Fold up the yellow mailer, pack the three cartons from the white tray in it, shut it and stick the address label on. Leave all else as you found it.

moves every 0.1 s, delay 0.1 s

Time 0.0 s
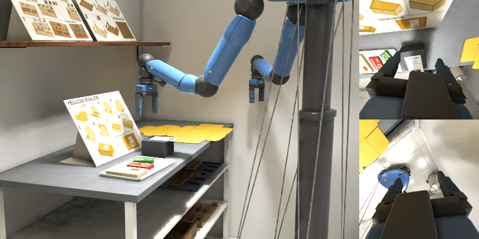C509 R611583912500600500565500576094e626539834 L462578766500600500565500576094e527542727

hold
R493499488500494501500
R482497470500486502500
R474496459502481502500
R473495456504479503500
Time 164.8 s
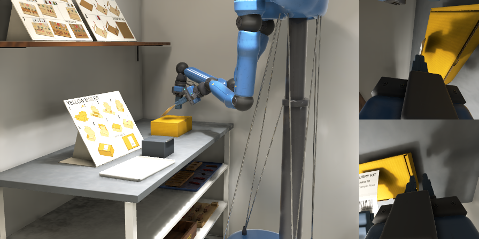C509 R497593916490599503535501594020e576558891 L494582878419550531546587481000e574566787

hold
hold
hold
hold
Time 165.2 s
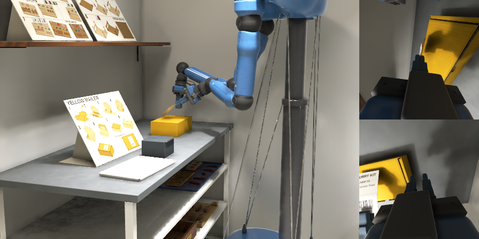C509 R497592919490599504535500594020e577558894 L495582880419550531546587482000e574566790

hold
hold
hold
hold
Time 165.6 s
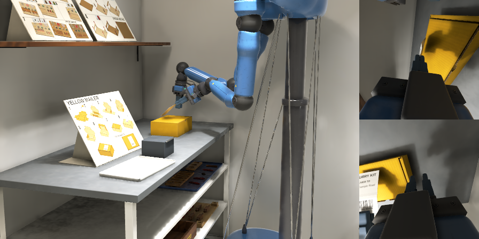C509 R497592919490599504535500594020e577558894 L495582881419550531546587482000e574566790

hold
L502505503
L504512508501499500500
L505515507
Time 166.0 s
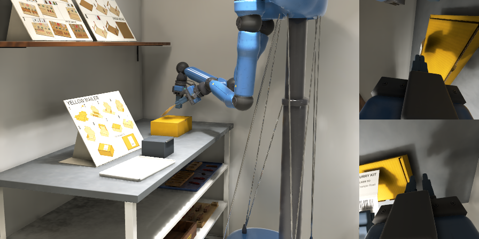C509 R497592919490599504535500594020e577558894 L495582881419550531547587482000e574566791

L506515503
L507515499
L507515497
L507516496
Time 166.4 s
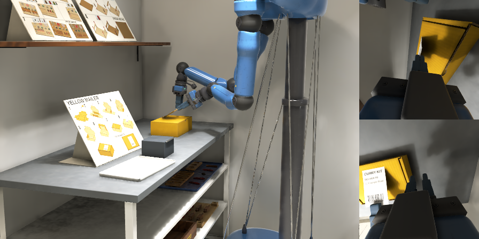C509 R497592919490599504535500594020e577558894 L497589883419550530547587483000e574566790

L506516497
L504516499
L503515500
L502509500
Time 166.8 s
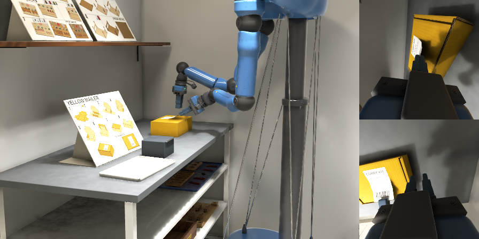C509 R497592919490599504535500594020e577558894 L500597881419550530547587483000e575566789

hold
hold
L500501500500500499510
hold
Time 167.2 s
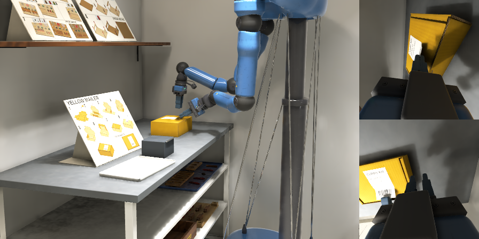C509 R497592919490599504535500594020e577558894 L500599881419549531546587483000e575566788

hold
hold
hold
hold
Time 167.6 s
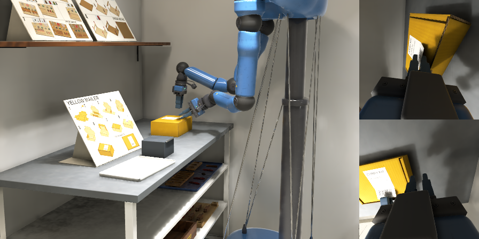C509 R497592919490599504535500594020e577558894 L500599881419550530547587483010e575566789

L508496496
L522490490
R495501490500500499500 L525488482
R486503473499500498500 L515490474
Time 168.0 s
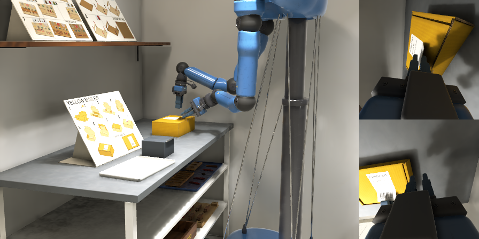C509 R497593919490599504535500594020e577558894 L505597879419550530547586483010e577566785

R480504461499500497500 L504492465499499499530
R478505458499499497500 L498492457498499496500
R477506459499499497500 L497492454498500494500
R478506461499500497500 L497492453498500494500
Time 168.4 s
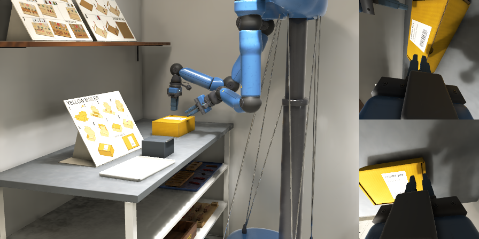C509 R490594904494600502535500594020e570555890 L508593865420553529550585482010e581566772

R483508467499500498500 L498492454498500495500
R490511476499500498500 L498492455498500495500
R495514486 L498492459498500495500
R498516495 L498494467498499496500
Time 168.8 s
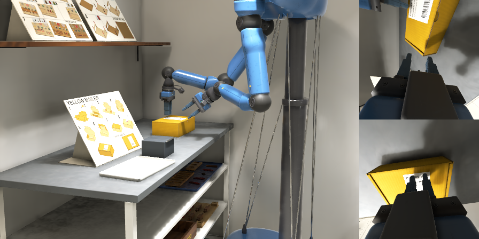C509 R482599890498600501535499594020e562551885 L507590844426561528557579479040e591563759

R500513500 L499496478
R500506501 L499498491499500499500
R502502500
R507495499 L498501501
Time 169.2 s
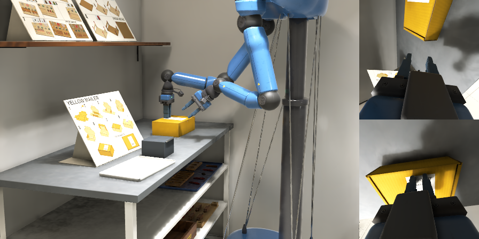C509 R481602888498600501535500594020e562550885 L507587833428564527560577478040e598560756

R515491495
R524493491
R524502492
R513511496
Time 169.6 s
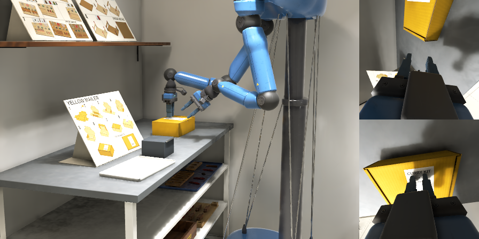C509 R487600886498600501535500594020e568554884 L506588834429565527561576478040e598561756

R503513499
hold
R501502500
R506494498
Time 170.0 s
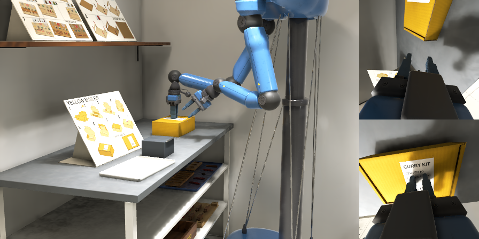C509 R491602885498600501535500594020e571556883 L507587834428564527560577478040e598560756

R515490494
R525492491
R524500492
R512506496
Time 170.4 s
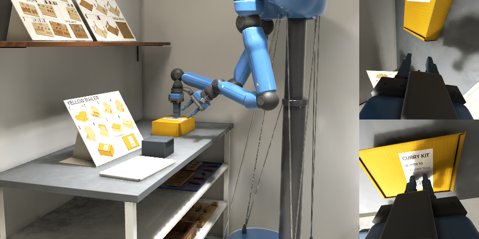C509 R495600883498600501535500594020e576559883 L506588834429565527561576478040e598561756

R502509499
R499511500
R499509500
hold
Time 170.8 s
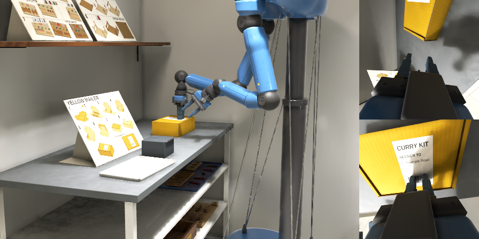C509 R500603881498600501535500594020e580560882 L507588834428564527560576478040e598560756

hold
hold
hold
hold
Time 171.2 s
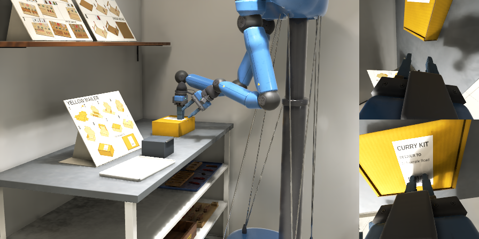C509 R500603881497600501535500594019e580560882 L507588834428564527560577478040e598560756

hold
L497501501
hold
hold
hold
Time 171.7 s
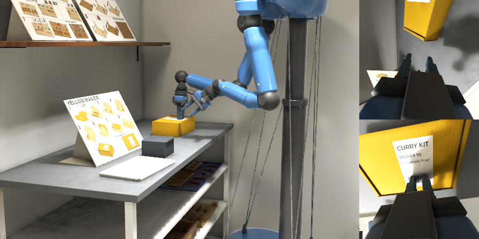C509 R500603881497600501535500594019e580560882 L506588834428564527560576478040e598561757

R500491502
R503477504500500499540
R509473511501500503500
R518479518502500507500
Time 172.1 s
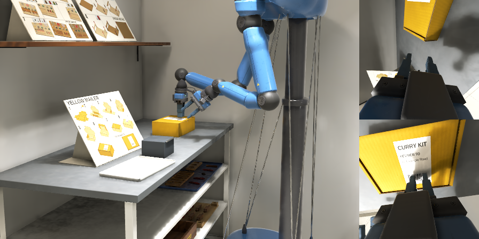C509 R501598882498600501535500594020e579560883 L506588834428565527561576478040e598561757

R527484525503500509500
R531487529504500509500
R531489531504500509500
R530490531504500510500
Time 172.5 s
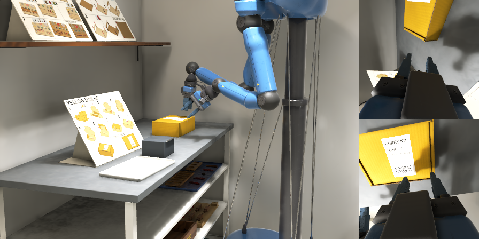C509 R509591891487599504535500594057e593564884 L506588834428564527561576478040e598561757

R530490530504500510500
R528490528504500509500
R524492523504500508500
R519494518503500507500
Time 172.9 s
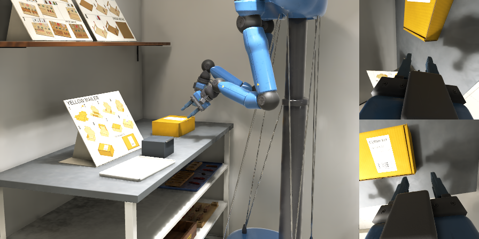C509 R524586906471595510534500594059e611566884 L506588834428565527561576478040e598561757

R510496510
hold
L499500500
hold
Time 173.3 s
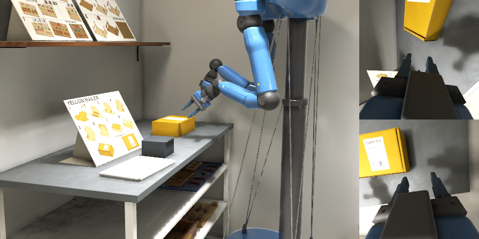C509 R530584911465593513534500594059e618566882 L506588834428564527560576478040e598561757

hold
R501500500
hold
R501501500
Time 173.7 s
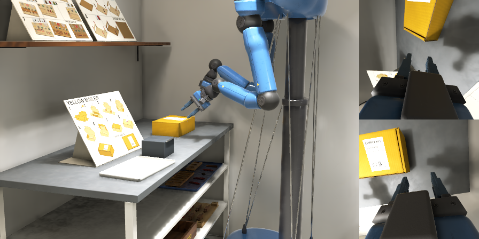C509 R529584910465593513534500594059e618566882 L506588834428565527561576478040e598561757

hold
R500500500
hold
hold
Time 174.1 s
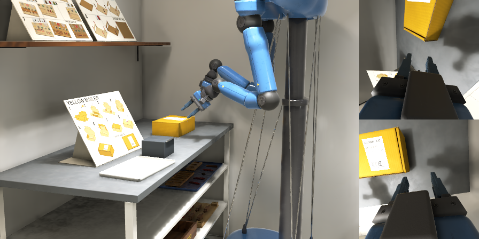C509 R530584911465593513534500594059e618566882 L506588834428565527561576478040e598561757

hold
hold
hold
hold
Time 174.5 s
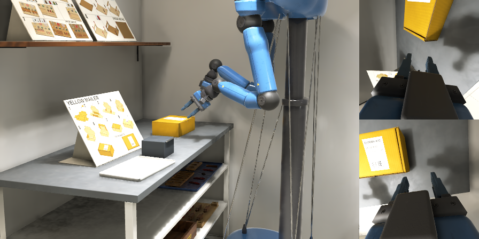C509 R530584911465593513534500594059e618566882 L506588834428564527561576478040e598561757

hold
hold
hold
hold
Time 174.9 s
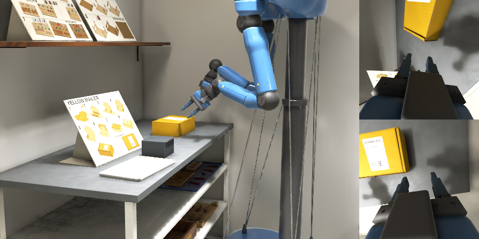C509 R530584911465593513534500594059e618566882 L506588834428564527561576478040e598561757

done
